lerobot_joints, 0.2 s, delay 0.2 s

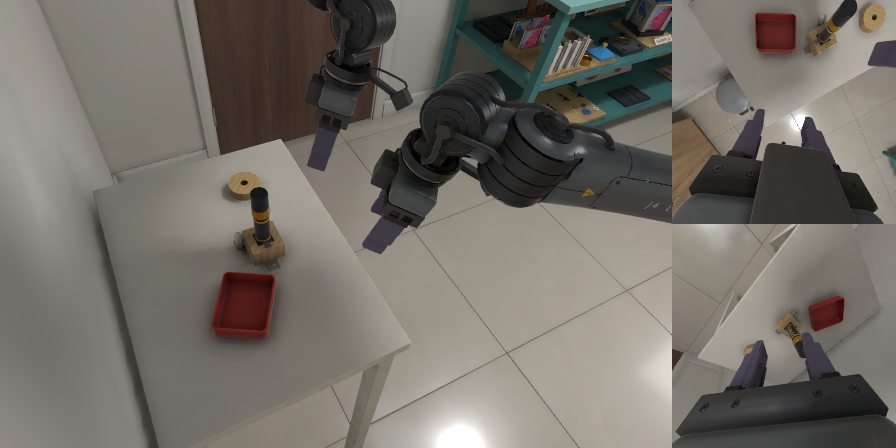R joints 18 33 -43 110 -76 -61 153, 390 -143 215, 28 8 -96, 45 87 21, 50. L joints -8 3 -25 113 -31 -87 23, 368 37 232, 24 -16 -96, -54 -84 0, 54. Torso joints 673. Base. Camera 589 395 726, -26 -59 -77, -94 34 6
{"right_j1.pos": 17.7, "right_j2.pos": 33.4, "right_j3.pos": -43.1, "right_j4.pos": 109.6, "right_j5.pos": -76.0, "right_j6.pos": -61.3, "right_j7.pos": 153.0, "right_grip.pos": 54, "left_j1.pos": -8.4, "left_j2.pos": 3.1, "left_j3.pos": -24.8, "left_j4.pos": 113.0, "left_j5.pos": -30.7, "left_j6.pos": -86.9, "left_j7.pos": 23.1, "left_grip.pos": 57, "t1.pos": 673.4, "forward.pos": 0.0, "left.pos": 0.0, "turn_left.pos": 0.0}

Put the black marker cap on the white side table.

{"right_j1.pos": 17.6, "right_j2.pos": 33.3, "right_j3.pos": -43.2, "right_j4.pos": 109.7, "right_j5.pos": -75.9, "right_j6.pos": -61.4, "right_j7.pos": 153.0, "right_grip.pos": 54, "left_j1.pos": -8.7, "left_j2.pos": 3.1, "left_j3.pos": -24.7, "left_j4.pos": 113.2, "left_j5.pos": -30.8, "left_j6.pos": -87.0, "left_j7.pos": 23.1, "left_grip.pos": 57, "t1.pos": 673.4, "forward.pos": 83.0, "left.pos": -54.6, "turn_left.pos": -9.9}
